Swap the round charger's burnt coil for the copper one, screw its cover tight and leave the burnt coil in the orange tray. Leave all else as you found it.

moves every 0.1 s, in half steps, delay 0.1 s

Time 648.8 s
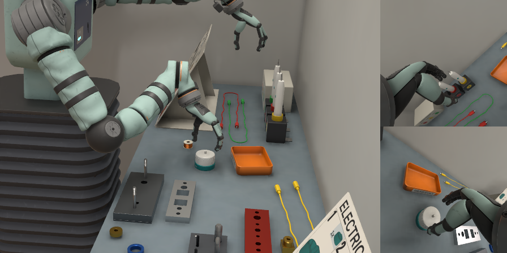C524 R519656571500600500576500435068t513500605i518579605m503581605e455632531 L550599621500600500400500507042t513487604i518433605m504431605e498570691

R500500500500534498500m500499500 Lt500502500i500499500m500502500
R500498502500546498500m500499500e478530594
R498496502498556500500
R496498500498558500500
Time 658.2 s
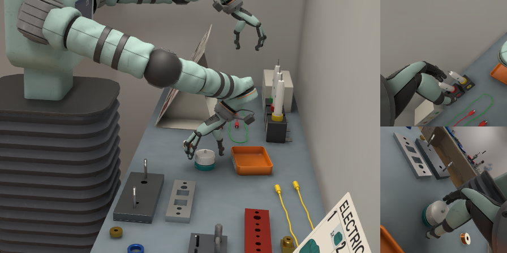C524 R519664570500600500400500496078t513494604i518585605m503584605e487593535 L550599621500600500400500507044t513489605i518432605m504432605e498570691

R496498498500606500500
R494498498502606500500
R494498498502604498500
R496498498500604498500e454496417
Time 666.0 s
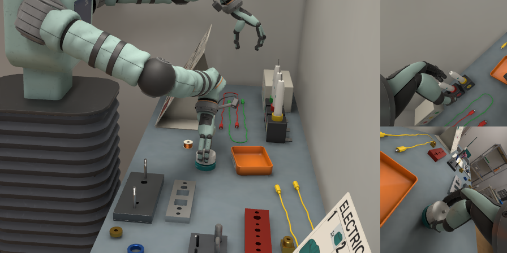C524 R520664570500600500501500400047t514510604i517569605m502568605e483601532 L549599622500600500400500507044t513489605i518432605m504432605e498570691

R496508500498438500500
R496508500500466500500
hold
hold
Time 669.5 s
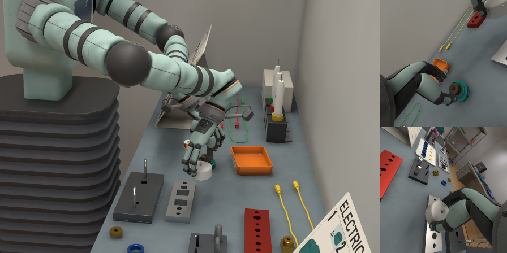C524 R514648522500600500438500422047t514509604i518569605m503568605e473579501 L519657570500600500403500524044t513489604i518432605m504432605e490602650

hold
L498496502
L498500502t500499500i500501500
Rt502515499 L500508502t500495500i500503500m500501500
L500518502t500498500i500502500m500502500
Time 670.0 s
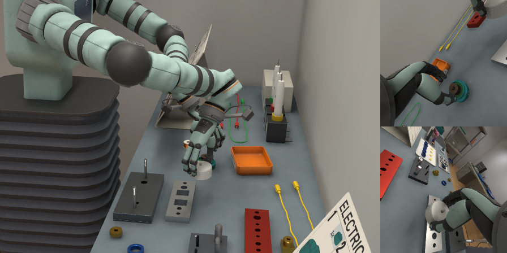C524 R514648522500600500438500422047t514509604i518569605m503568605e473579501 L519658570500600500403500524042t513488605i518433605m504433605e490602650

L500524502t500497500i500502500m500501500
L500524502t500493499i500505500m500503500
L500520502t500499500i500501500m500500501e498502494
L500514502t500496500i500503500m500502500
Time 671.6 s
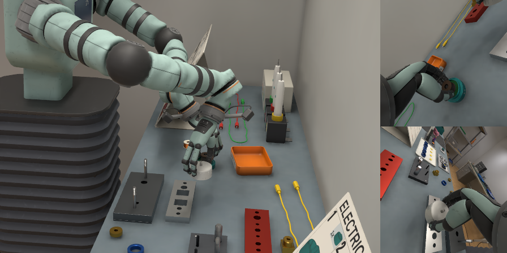C524 R514648522500600500438500422047t515509605i518569605m503568605e473579501 L519663570500600500403500524022t513478604i518443605m504444605e489604650

L510458503t500493499i499505499m500503499
L530458506500498500500t500492498i499506498
L553468511
L577484513500498500500t500491498m500504499
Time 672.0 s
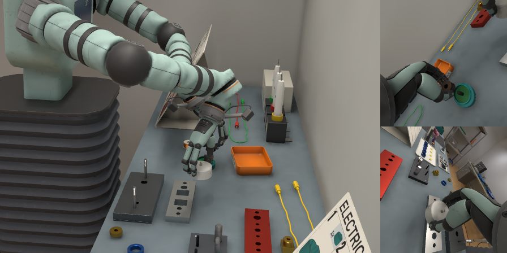C524 R514648522500600500438500422047t515509605i518569605m503568605e473579501 L526655571500600500403500524022t513478604i517444605m503444605e492599650

L593496516
L599504517500496498500t500489498i500507499e500478472
L587510514t501488497m500504498
L565514510498498498500t501486497i500508498m500505498
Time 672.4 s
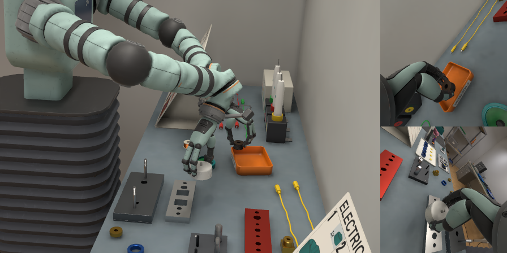C524 R514648522500600500438500422047t515509605i518569605m503568605e473579501 L547656574499600501402499521021t513478604i518444605m503445605e492595645

L539516507
Rt499515498 L516510507m501505498
L502504504
Lt500491498i499506499m501503499
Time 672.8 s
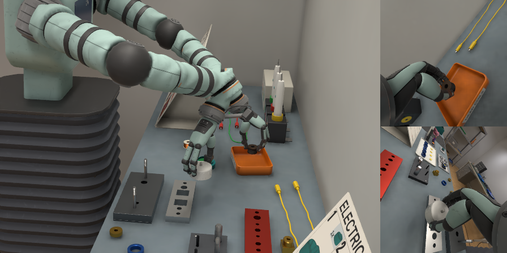C524 R514648522500600500438500422047t514509605i518569605m503568605e473579501 L553659575500600500402500521021t513478605i518444605m503445605e490596641

hold
hold
hold
hold
L494506504
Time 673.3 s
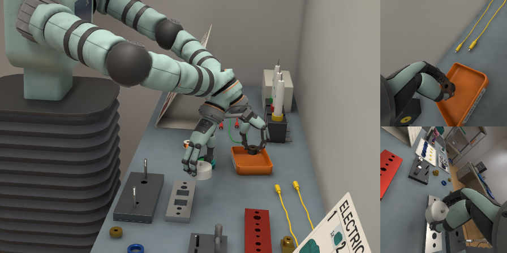C524 R514648522500600500438500422047t514509605i518569605m503568605e473579501 L553660575500600500402500521021t513478605i517444606m504444605e490596641

L492516505
L490522505e495504488
L490526505e493502484
L492522505e491506485
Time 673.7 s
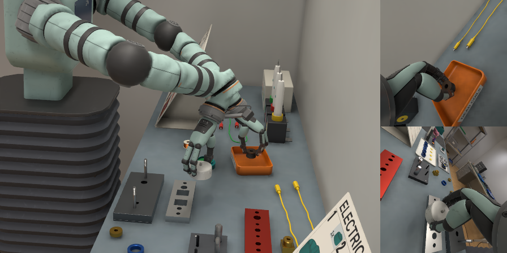C524 R514648522500600500438500422047t514509605i518569605m503568605e473579501 L552664575500600500402500521021t513478605i517444606m504444605e489597639

L492514505t500493498i500505498m500503499e493508490
L494508504t500498500i500502500m500501500
Lt500501500i500499500m500499500
L496498502t500501500i500498500m500498500
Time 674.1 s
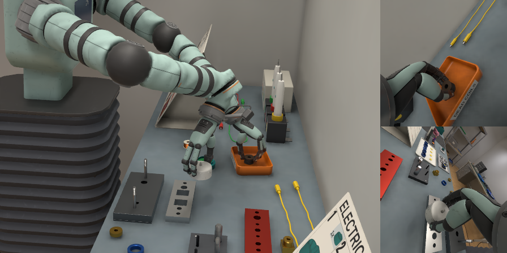C524 R514648522500600500438500422047t514509605i518569605m503568605e473579501 L551668575500600500402500521023t512479605i518443606m504444605e488598638

Lt500501500i500498500m500498500
Rt502515498 Lt500502500i500497500m500497500
Lt500505500i500495500m500495500
Lt500508500i500492500m500492500
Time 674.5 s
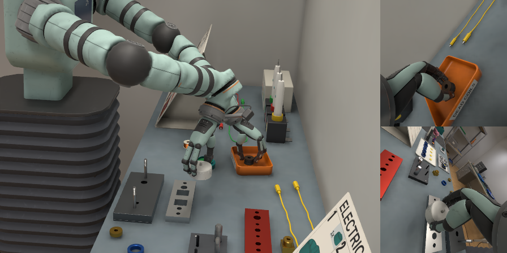C524 R514648522500600500438500422047t514509605i518569605m503568605e473579501 L551668575500600500402500521028t512481605i518440606m504441605e488598638

Lm500493500
hold
L494494504
hold
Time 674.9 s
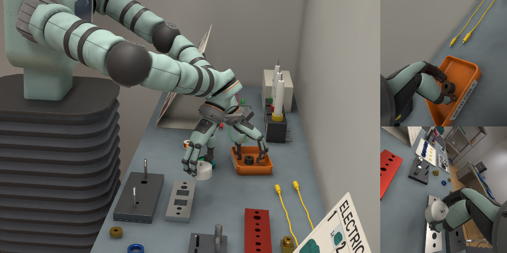C524 R514648522500600500438500422047t515509604i518569605m503568605e473579501 L551668575500600500402500521042t512488605i518434606m503434606e488598639

hold
hold
L498482502
Rt500515499 L498466502e513480509
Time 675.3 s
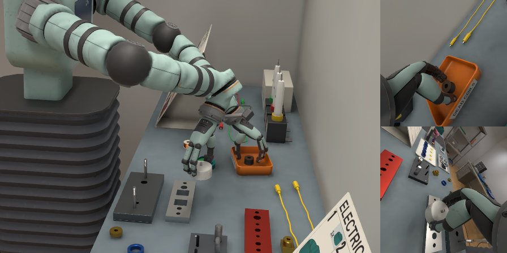C524 R514648522500600500438500422047t515509604i518569605m503568605e473579501 L550668575500600500402500521042t512488605i518433606m503433606e489598639

L496452504
L491442509
L463448522
L436460538
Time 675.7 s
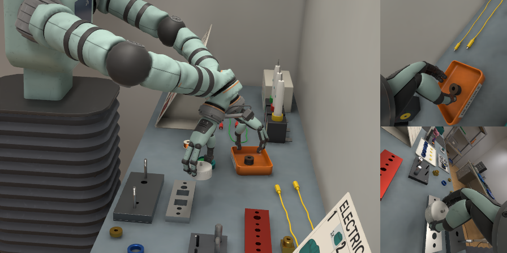C524 R514648522500600500438500422047t515509605i518569605m503568605e473579501 L549657576500600500402500521042t512488605i518433606m503433606e494592649

L421478549e521492579
L415494552
L413502550
L413504550
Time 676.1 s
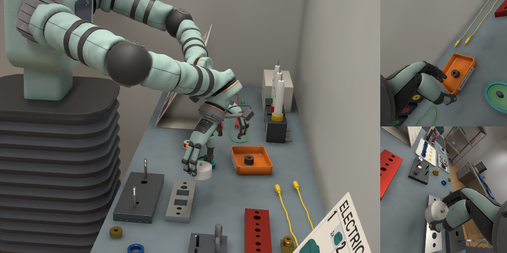C524 R514648522500600500438500422047t515509605i518569605m503568605e473579501 L532654586501600499402501521042t512488605i518433606m503433606e497592665

L415504550e497508550
L417504550e497506544
L425508545
L438514538
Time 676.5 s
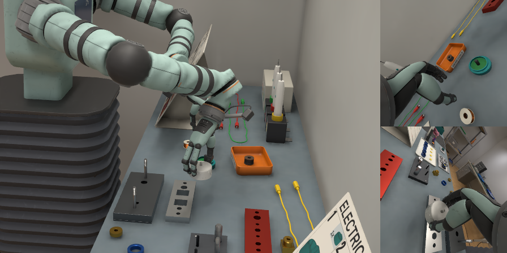C524 R514648522500600500438500422047t515509605i518569605m503568605e473579501 L514655597501600499402501521042t512488605i518433606m503433606e496594676

L458518525
L475520514
L488516507
L496508502
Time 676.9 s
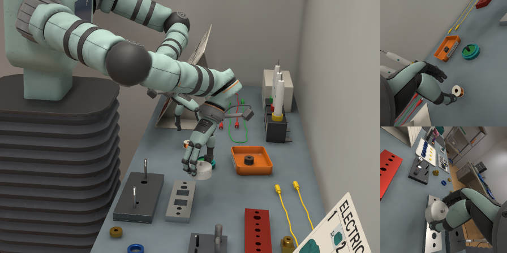C524 R514648522500600500438500422047t515509605i518569605m503568605e473579501 L507659601500600500402500521042t512488605i518433606m503433606e495598679

hold
L498500502
Rt499515498
hold
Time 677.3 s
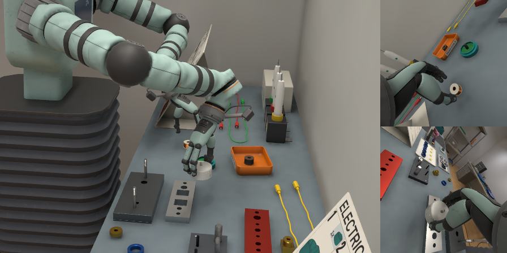C524 R514648522500600500438500422047t515509605i518569605m503568605e473579501 L507660601500600500402500521042t512488605i518433606m503433606e494598679

hold
L498496500
L498498500t500497500i500503500m500503500
L498506502t501494499m500502499
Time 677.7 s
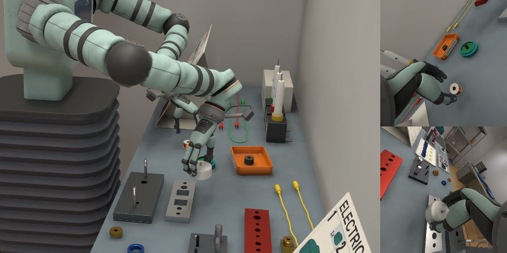C524 R514648522500600500438500422047t513509605i518569605m503568605e473579501 L507660601500600500402500521042t512488605i518433606m503433606e494598678

L500514502t500498500m500502500
L500522500
L500528500t500501500
L500526502e496508494
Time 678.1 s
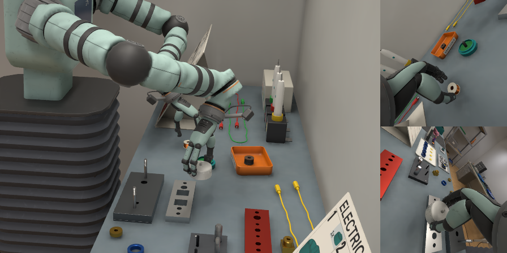C524 R514648522500600500438500422047t513509605i518569605m503568605e473579501 L507665601500600500402500521037t513486605i518436606m504436605e493601678

L500520502t500497500i500504500m500503500
Rt502515498 L500510502t500495500i500506500m500505500
L498504502t500495500i500506500m500505500
L498500502t500495500i500506500m500506500
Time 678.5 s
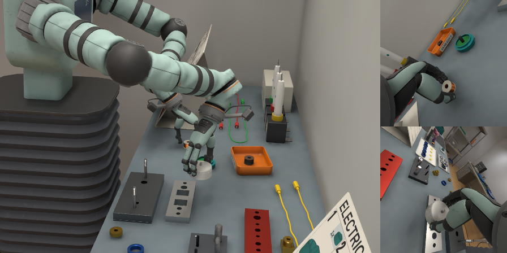C524 R514648522500600500438500422047t514509605i518569605m503568605e473579501 L507669601500600500402500521030t513482605i518440606m504439606e493602677

Lt500496500i500506500m500506500
Lt500496500i500506500m500506500
Lt500501500i500501500m500503500
Lt500494499i500504499m500501499
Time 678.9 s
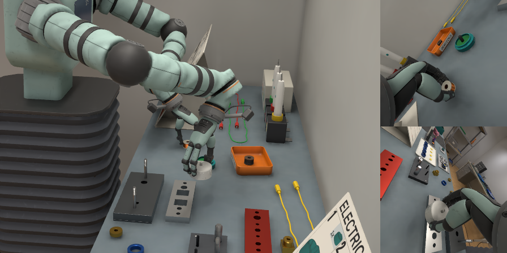C524 R514648522500600500438500422047t515509605i518569605m503568605e473579501 L507669601500600500402500521023t513481605i518445606m504445606e493602677

Lt501487497i500507497m500502498
L500498500t501483496i499509497m500503498
Lt502485496i499509497m500504498
Lt502485496i499510497m500505498
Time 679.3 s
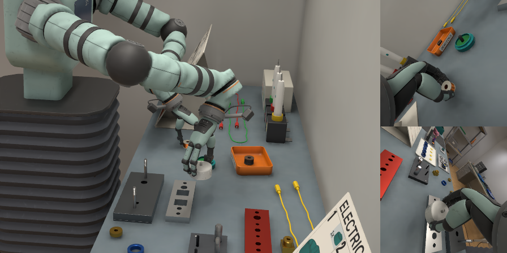C524 R514648522500600500438500422047t515509605i518569605m503568605e473579501 L507669601500600500402500521021t512479605i518446605m503445605e493602677

hold
hold
L498486502
L498470500
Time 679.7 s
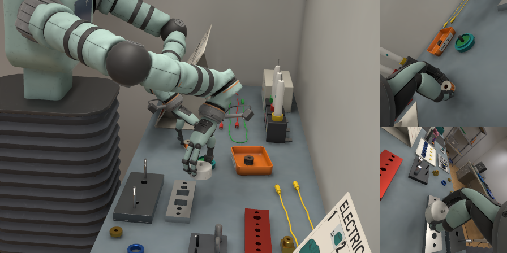C524 R514648522500600500438500422047t515509605i518569605m503568605e473579501 L507669601500600500402500521021t512479604i518446605m503445605e493602677

L500450500
L502438494
L512442465e518468467
L524456432e516474435
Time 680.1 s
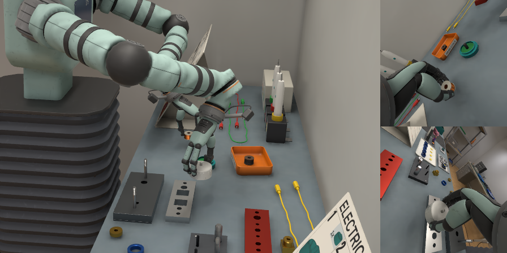C524 R514648522500600500438500422047t515509605i518569605m503568605e473579501 L508659599500600500402500521021t512479604i518446605m503445605e496596675

L532476412e504488416
Rt500515498 L534494406e494498410
L528502416
L524504432
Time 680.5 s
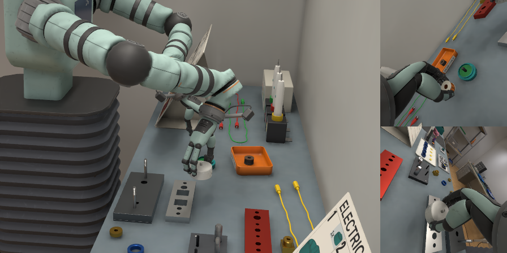C524 R514649522500600500438500422047t515509605i518569605m503568605e473579501 L515655580499600501402499521021t512479604i518446605m503445605e495595656

L517508455
L510510473
L503508490
L500506498
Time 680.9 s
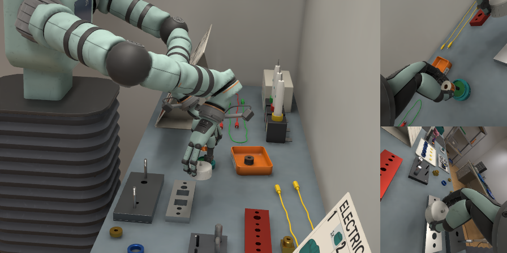C524 R514648522500600500438500422047t514509604i518569605m503568605e473579501 L519657570500600500402500521021t512479604i518446605m503445605e493596649

hold
hold
hold
hold
hold
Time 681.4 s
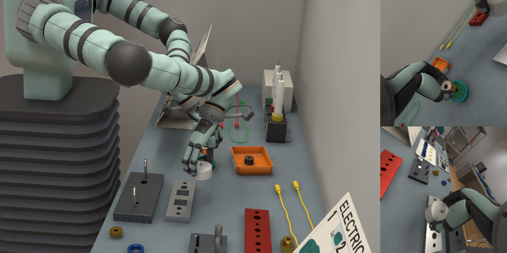C524 R514648522500600500438500422047t514509604i518569605m503568605e473579501 L519658570500600500402500521021t512479604i518446605m503445605e493597649

L498498502
L500500500
L500502500
L498506502
L498508502
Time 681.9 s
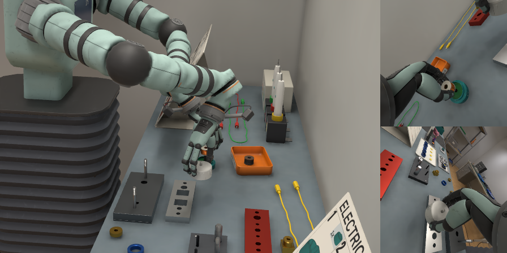C524 R514648522500600500438500422047t514509604i518569605m503568605e473579501 L519660570500600500402500521021t512479604i518446605m503445605e492597648

L498508502
L498508502
L498508502
L498506502
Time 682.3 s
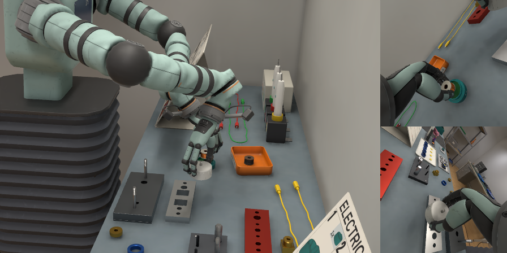C524 R514648522500600500438500422047t514509604i518569605m503568605e473579501 L519662570500600500402500521021t512479604i518446605m503445605e491599648

L498506502
L498508502
L496508502
L496508502
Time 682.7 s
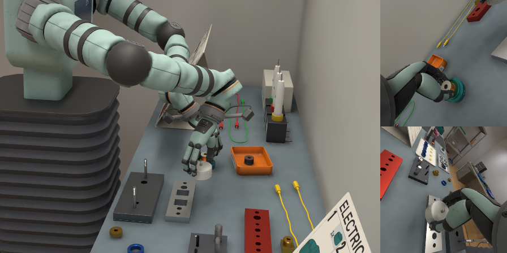C524 R514648522500600500438500422047t514509604i518569605m503568605e473579501 L519665570500600500402500521021t512479604i518446605m503445605e491600647

hold
hold
hold
Lt500493499i500505499m500502500
L498494502t499500500i500501500m500501500
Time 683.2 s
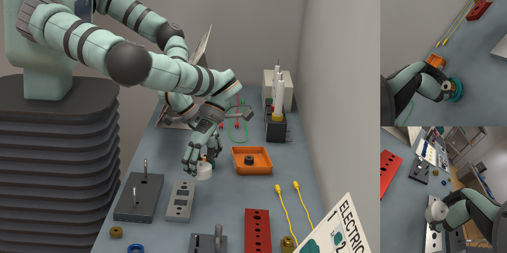C524 R514648522500600500438500422047t514509604i518569605m503568605e473579501 L519665570500600500402500521021t512479605i518445606m503445605e490600647

L498486502t500501500i500499500m500499500
L498474502t500501500i500498500m500498500
L496456506t501501500i500498500m500497500e514474505
L491440513t501502500i500497500m500497500
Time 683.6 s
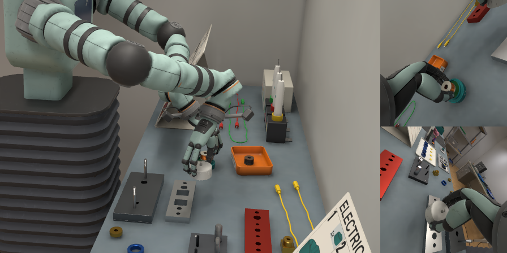C524 R514648522500600500438500422047t514509604i518569605m503568605e473579501 L519660570500600500402500521025t512481605i518443606m503442605e492597648

L474436536t500508500i500491500m500492500
R498496504 L456442561t500512500i500486500m500487500
R499496518500492500500 L445456576t500514500i500484500m500485500
R500498536500482500500 L441472582
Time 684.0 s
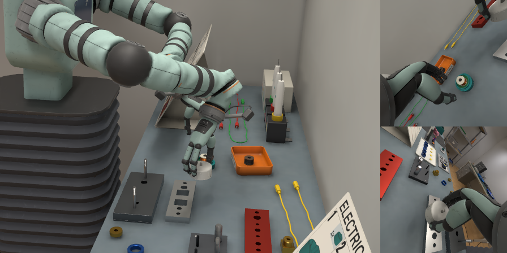C524 R514648523500600500440500420047t514509604i518569605m503568605e474579502 L511648581501600499402501521049t512492605i518430606m503430606e497593661

R504498554500474500500 L439480584e508488566
R506498568500470500500 L437482584m501498500
R507500578500468500500 L437482584
R510500586500470498500 L437482584
